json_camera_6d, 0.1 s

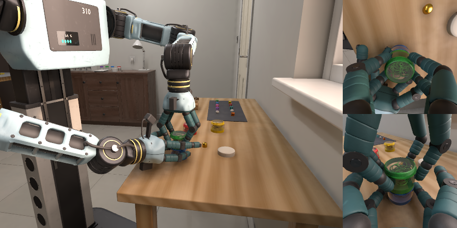R 19 88 635, 73 -1 69, 68 19 -71, 112, tips 19 -66 131, 19 66 131, -19 31 137, -19 -30 137. L 22 66 632, 2 96 27, 91 10 -39, 30, tips 18 23 130, 19 -23 131, -19 -25 131, -19 24 131. Base. Camera 1077, -2 -96 -27
{"right": {"position": [0.019, 0.088, 0.635], "rotation": [0.121, -0.982, -0.146, 0.677, 0.189, -0.711], "gripper": 0.112, "thumb": [0.019, -0.066, 0.131], "index": [0.019, 0.066, 0.131], "middle": [-0.019, 0.031, 0.137], "ring": [-0.019, -0.030, 0.137]}, "left": {"position": [0.022, 0.066, 0.632], "rotation": [0.405, -0.255, 0.878, 0.914, 0.096, -0.393], "gripper": 0.030, "thumb": [0.018, 0.023, 0.130], "index": [0.019, -0.023, 0.131], "middle": [-0.019, -0.025, 0.131], "ring": [-0.019, 0.024, 0.131]}, "base": [0.000, 0.000, 0.000]}

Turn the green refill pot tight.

{"right": {"position": [0.019, 0.088, 0.635], "rotation": [0.122, -0.982, -0.144, 0.677, 0.189, -0.711], "gripper": 0.112, "thumb": [0.019, -0.066, 0.131], "index": [0.019, 0.066, 0.131], "middle": [-0.019, 0.017, 0.135], "ring": [-0.019, -0.015, 0.135]}, "left": {"position": [0.021, 0.066, 0.631], "rotation": [0.506, -0.243, 0.828, 0.863, 0.126, -0.490], "gripper": 0.014, "thumb": [0.018, 0.008, 0.125], "index": [0.019, 0.001, 0.121], "middle": [-0.019, 0.002, 0.121], "ring": [-0.019, -0.002, 0.121]}, "base": [0.000, 0.000, 0.000]}
